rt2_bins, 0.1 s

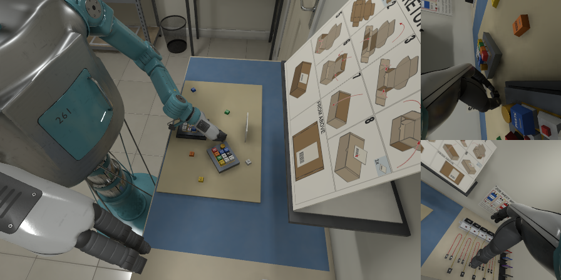R 472 -287 529, 0 0 -100, 100 0 0, 96, tips 15 -12 123, 21 106 124, 4 106 125. L 460 236 22, 33 55 -77, -86 51 0, 11, tips 16 -28 124, 15 -65 125, 6 -43 74. Base. Camera 628 -307 818, -20 52 -83, 95 32 -3

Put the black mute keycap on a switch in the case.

0 128 128 128 128 128 128 0 128 128 128 128 128 128 128 128 128 128 128 128 128 128 128 240 128 128 128 128 128 128 128 128 128 128 128 128
